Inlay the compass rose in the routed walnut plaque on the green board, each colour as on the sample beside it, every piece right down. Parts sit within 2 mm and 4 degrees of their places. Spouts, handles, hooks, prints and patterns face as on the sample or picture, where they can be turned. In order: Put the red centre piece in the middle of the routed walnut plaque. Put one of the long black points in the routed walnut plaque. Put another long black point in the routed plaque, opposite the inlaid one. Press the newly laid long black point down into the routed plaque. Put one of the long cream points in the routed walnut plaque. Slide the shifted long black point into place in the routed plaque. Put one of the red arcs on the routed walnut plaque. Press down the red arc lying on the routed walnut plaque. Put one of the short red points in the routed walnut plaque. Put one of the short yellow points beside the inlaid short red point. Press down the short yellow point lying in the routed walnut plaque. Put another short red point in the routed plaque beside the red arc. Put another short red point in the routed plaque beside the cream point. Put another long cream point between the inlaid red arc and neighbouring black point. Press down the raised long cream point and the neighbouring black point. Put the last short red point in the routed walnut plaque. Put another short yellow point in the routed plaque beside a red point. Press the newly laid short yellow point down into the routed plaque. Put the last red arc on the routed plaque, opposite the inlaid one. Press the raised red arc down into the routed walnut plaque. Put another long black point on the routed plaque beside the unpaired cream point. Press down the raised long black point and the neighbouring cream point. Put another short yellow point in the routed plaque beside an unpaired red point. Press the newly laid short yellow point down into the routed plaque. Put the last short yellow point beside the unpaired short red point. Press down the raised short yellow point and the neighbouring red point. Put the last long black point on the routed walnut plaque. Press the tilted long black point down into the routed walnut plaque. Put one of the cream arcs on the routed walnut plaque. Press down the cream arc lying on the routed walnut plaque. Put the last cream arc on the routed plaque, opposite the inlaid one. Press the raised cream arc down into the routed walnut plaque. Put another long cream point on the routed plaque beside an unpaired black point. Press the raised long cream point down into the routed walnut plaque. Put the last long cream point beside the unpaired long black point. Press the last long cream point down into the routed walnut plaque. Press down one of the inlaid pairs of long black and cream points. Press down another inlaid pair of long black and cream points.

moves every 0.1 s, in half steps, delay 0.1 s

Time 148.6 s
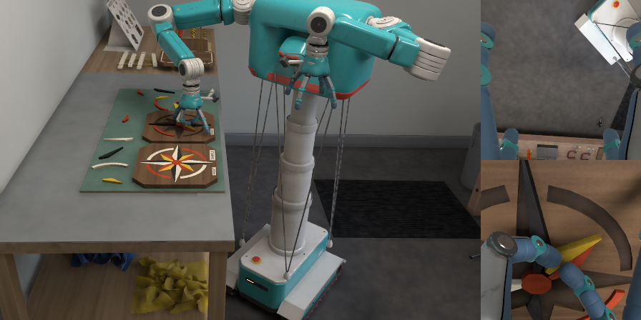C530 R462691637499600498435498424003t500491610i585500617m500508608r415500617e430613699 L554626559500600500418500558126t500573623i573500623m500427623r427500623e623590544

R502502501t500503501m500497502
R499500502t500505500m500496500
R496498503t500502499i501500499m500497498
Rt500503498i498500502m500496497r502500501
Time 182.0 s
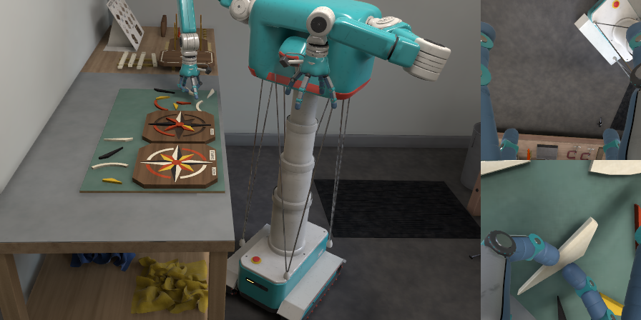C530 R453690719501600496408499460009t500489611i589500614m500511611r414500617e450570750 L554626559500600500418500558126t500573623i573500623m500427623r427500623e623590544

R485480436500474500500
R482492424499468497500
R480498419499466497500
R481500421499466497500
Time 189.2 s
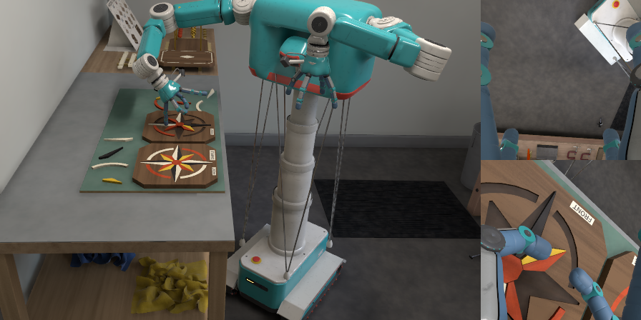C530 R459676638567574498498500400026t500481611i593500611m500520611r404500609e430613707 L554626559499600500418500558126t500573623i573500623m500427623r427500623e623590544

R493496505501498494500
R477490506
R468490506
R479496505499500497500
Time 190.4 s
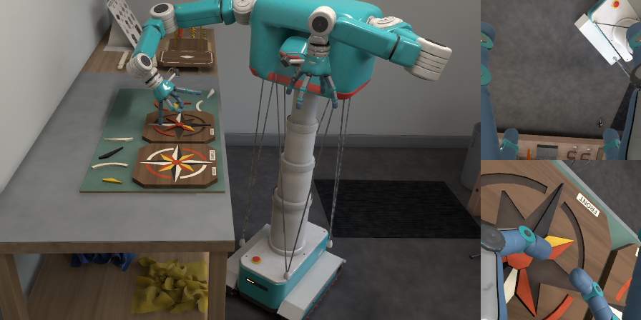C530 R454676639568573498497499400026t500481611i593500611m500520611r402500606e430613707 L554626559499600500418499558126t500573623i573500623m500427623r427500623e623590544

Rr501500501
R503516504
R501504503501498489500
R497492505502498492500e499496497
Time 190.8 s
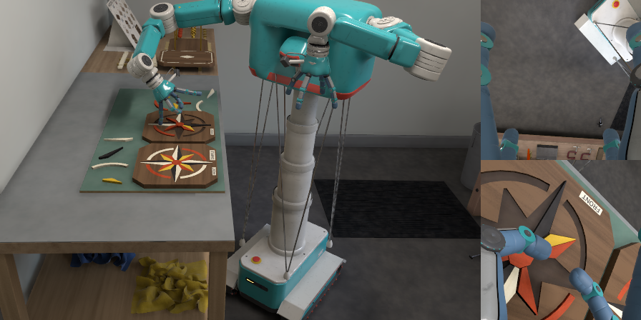C530 R454677639567574498498499400026t500481611i593500611m500520611r404500608e430613707 L554626559499600500418500558126t500573623i573500623m500427623r427500623e623590544

R500488518
R506490528r498500498
R504498522
R503506508
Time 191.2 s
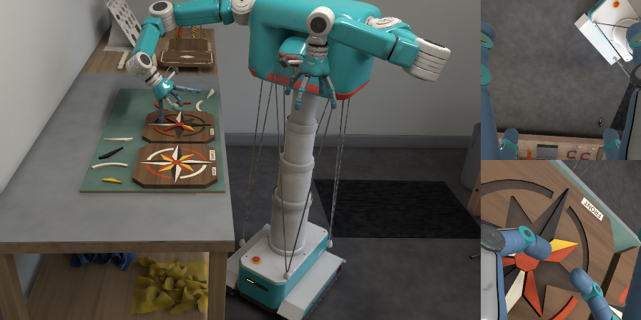C530 R454676642568573499498500400026t500481611i593500611m500520611r405500609e430611710 L553626559500600500418500558126t500573623i573500623m500427623r427500623e623590544

R503508499
R504510500499500497500r499500499
R506516501498500495500
R506522501499498493500r499500499
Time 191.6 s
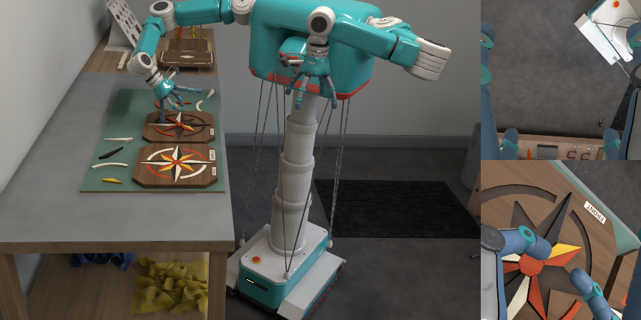C530 R454676643569573498498500400026t500481611i593500611m500520611r404500609e430611710 L554626559499600500418500558126t500573623i573500623m500427623r427500623e623590544

R506522501500498491500r499500499
hold
Rr501500501
hold
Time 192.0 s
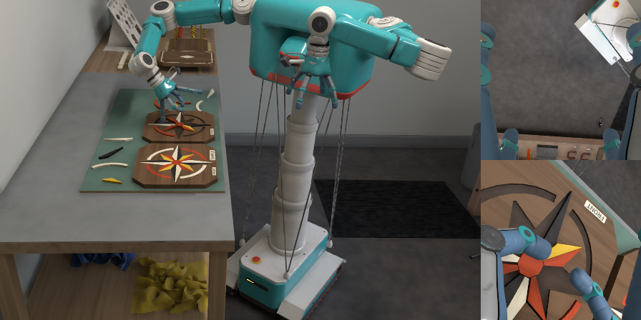C530 R455677643567574498497500400026t500481611i593500611m500520611r404500608e430611711 L554626559499600500418500558126t500573623i573500623m500427623r427500623e623590544

R503518504r501500500
R499506502501496489500
R496492503500496496500r501500500
R501488503498498508500r500500499
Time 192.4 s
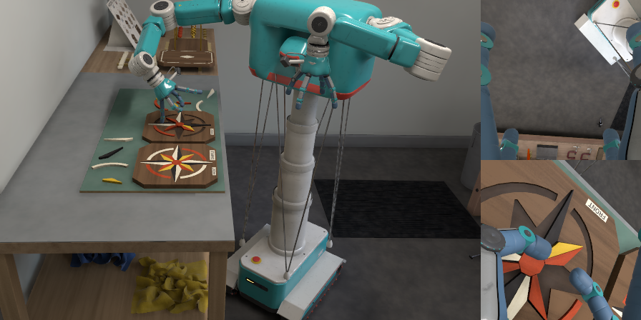C530 R454677643567575498497500400026t500481611i593500611m500520611r406500610e430611710 L554626559499600500418500558126t500573623i573500623m500427623r427500623e623590544

R505488503500498522500t500503501m500497500r496500496
R504490511500500531500t500504498i502500498m500493496r496500497
R501494521501502534500t500503500i503500497m500497500r495500496
R500504540503502535500t500505497i502500498m500492496r497500497
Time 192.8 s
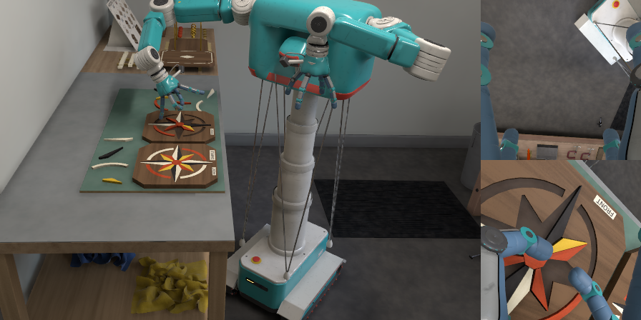C530 R454675644554584499498500400021t500483611i593500611m500517611r407500612e430606713 L554626559499600500418500558126t500573623i573500623m500427623r427500623e623590544

R498516562502502537500t500509494i501500500m500486491r501500501
R496524583500504536500t500501500i504500497m500498500r499500499
R494526597500504536500t500496503i503500497m500505504r497500497
R493526604503504535500i503500497m500509506r497500497
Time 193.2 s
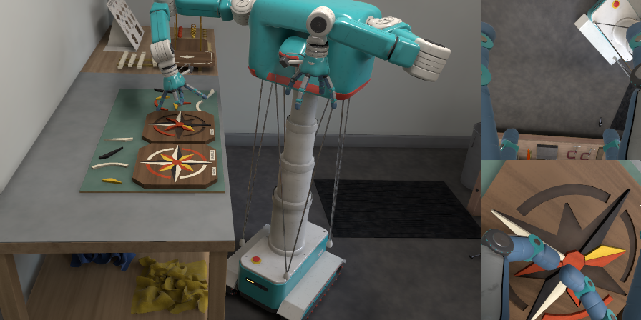C530 R452679657528596499496500400004t500490607i593500612m500507605r407500611e431598724 L554626559500600500418500558126t500573623i573500623m500427623r427500623e623590544

R494524602503504535500i502500498
R495520600502504528500t500499501r497500497
R493516599503504521500
R493512590503504513500
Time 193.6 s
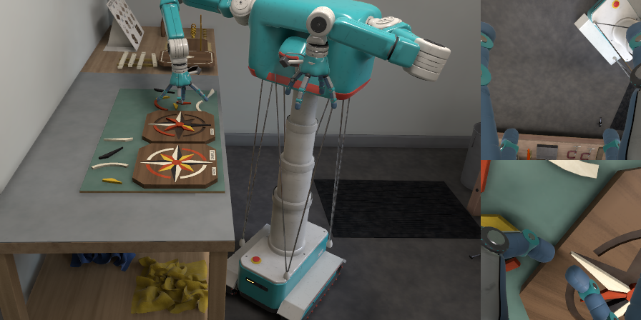C530 R450685679504600499493500400018t500484611i596500609m500515611r406500611e437590738 L554626559500600500418500558126t500573623i573500623m500427623r427500623e623590544

R493512577500504504500
R496516558500504500500
R497522541
R496522525
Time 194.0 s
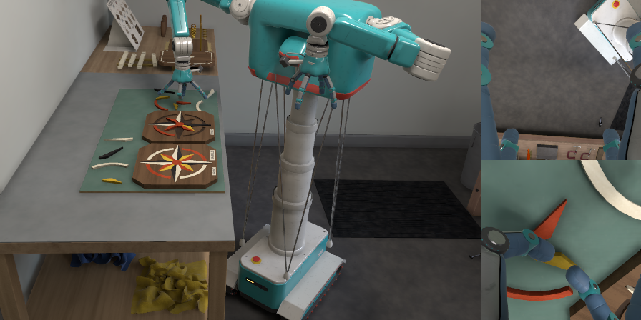C530 R448689696498600500490500401019t500484611i596500608m500516611r406500610e443582745 L554626559500600500418500558126t500573623i573500623m500427623r427500623e623590544

R498516513
R500508504
hold
hold
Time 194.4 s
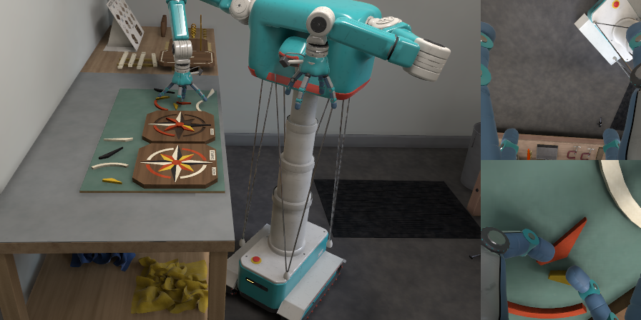C530 R448693700498600500489500401019t500484611i596500608m500516611r406500610e442583745 L554626559500600500418500558126t500573623i573500623m500427623r427500623e623590544

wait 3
R500498500
hold
R500498500
hold
hold
R500506500
R502514501
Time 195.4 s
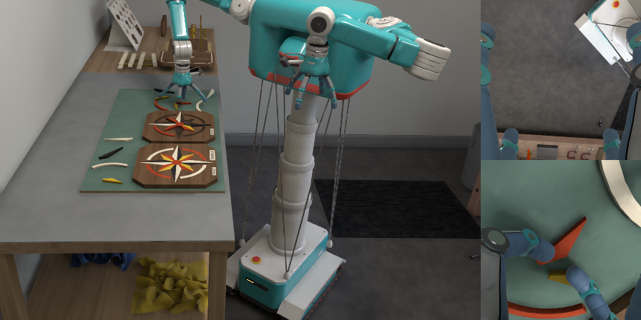C530 R447693700498600500489500401019t500484611i596500608m500516611r406500610e442583745 L554626559500600500418500558126t500573623i573500623m500427623r427500623e623590544

R501514503
R499510502
R502506501
hold
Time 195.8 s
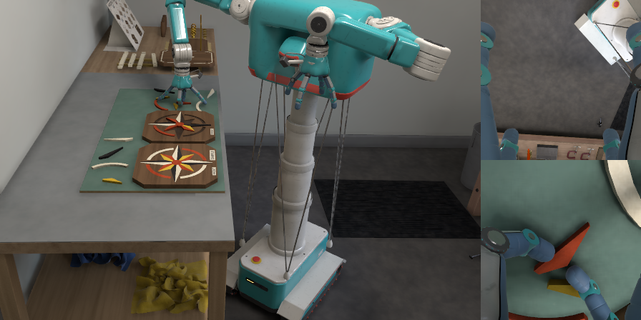C530 R447696700498600500489500401019t500484611i596500608m500516611r406500610e441586744 L554626559500600500418500558126t500573623i573500623m500427623r427500623e623590544

hold
Rt500505500m500496500r498500498
Rm500495500
Rt500505500
hold
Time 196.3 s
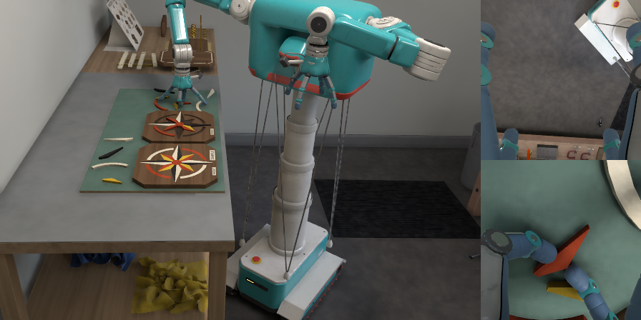C530 R448696700498600500489500401013t500487612i596500608m500514611r406500611e441587744 L554626559500600500418500558126t500573623i573500623m500427623r427500623e623590544

Rt500502498i499500501m500497498r498500498
Ri496500504m500496497r501500500
R500498500t500503498i495500504m500495497r501500501
Ri495500504r501500501
Ri496500503r501500500
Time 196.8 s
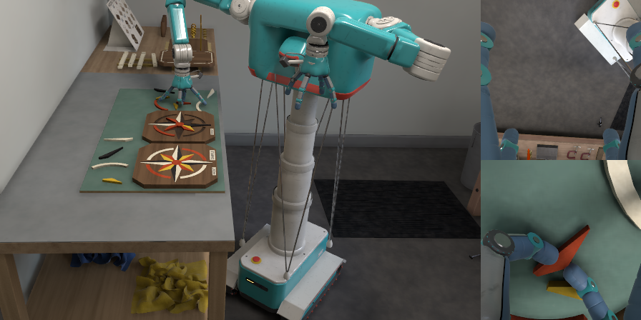C530 R448696700498600500489500401012t500488611i594500611m500513611r409500613e441586744 L554626559500600500418500558126t500573623i573500623m500427623r427500623e623590544

Ri495500504
hold
Rr504500503
R502488501
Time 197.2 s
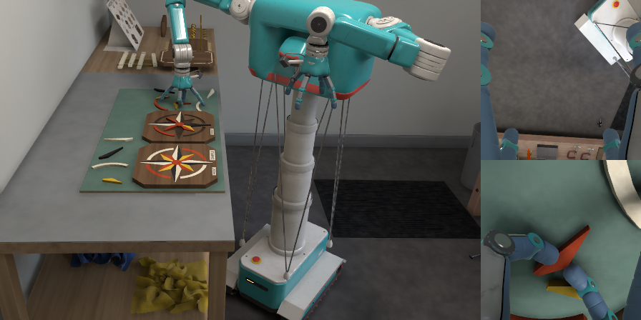C530 R447696700498600500489500401012t500488611i588500615m500513612r411500614e441586744 L554626559500600500418500558126t500573623i573500623m500427623r427500623e623590544

R500476500i500500499
R500468496500498500500
R504464488500494500500i500500499
R508466475500486500500i498500501
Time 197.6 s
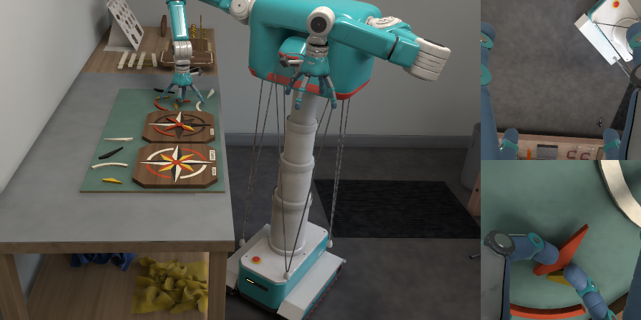C530 R448692699498600500490500401011t500488612i587500616m500513611r414500616e442583745 L554626559500600500418500558126t500573623i573500623m500427623r427500623e623590544

R510470462500478500500
R512482450500470500500
R513494442500466500500
R514498436498464499500
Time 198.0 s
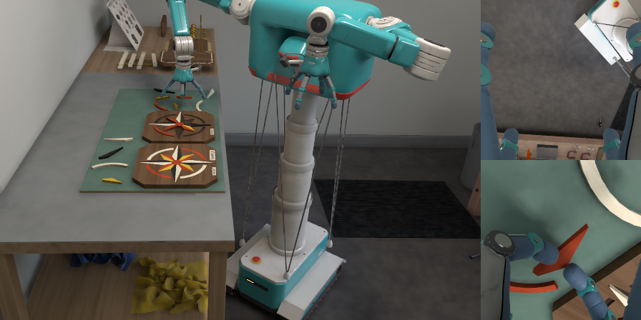C530 R450686691498600500506501400011t500488612i585500616m500513611r414500617e441584743 L554626559499600500418500558126t500573623i573500623m500427623r427500623e623590544

R514498436500464500500e471540459
R516498437500466500500
R516498437500466500500
R515498438500464500500
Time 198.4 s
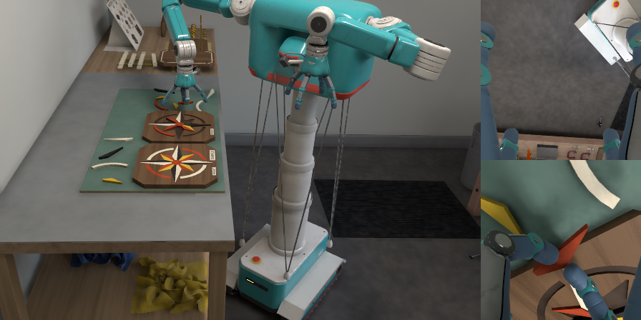C530 R453686677499600500532500405011t500488612i585500617m500513611r414500617e435593734 L554626559499600500418500558126t500573623i573500623m500427623r427500623e623590544

R514498436500464500500
R516498437500464500500
R515496438500464500500
R513496446500470500500
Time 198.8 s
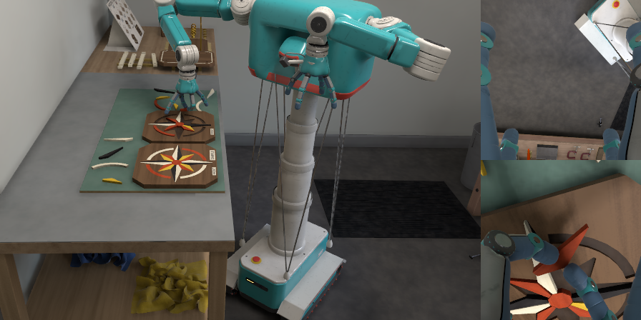C530 R457687662499600500557501418011t500488612i585500617m500513611r414500617e431602722 L554626559500600500418500558126t500573623i573500623m500427623r427500623e623590544

R513498453500474500500
R509506464500480500500
R507512477500486500500
R504514487498492499500
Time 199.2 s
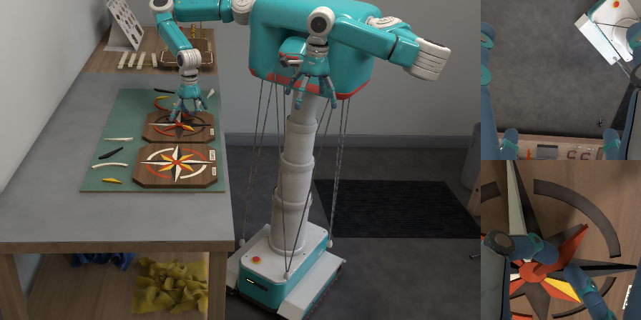C530 R459687652499600500573501431011t500488612i585500617m500513611r414500617e430607712 L554626559500600500418500558126t500573623i573500623m500427623r427500623e623590544

R503514495
R500508500500498500500
hold
hold
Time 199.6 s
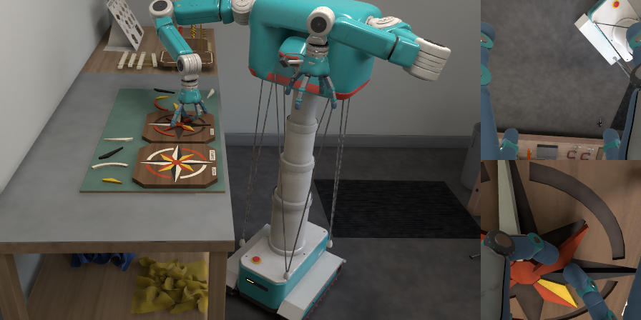C530 R460690650500600500576500435011t500488612i585500617m500513611r414500617e430610710 L553626559500600500418500558126t500573623i573500623m500427623r427500623e623590544

hold
hold
hold
R503498504
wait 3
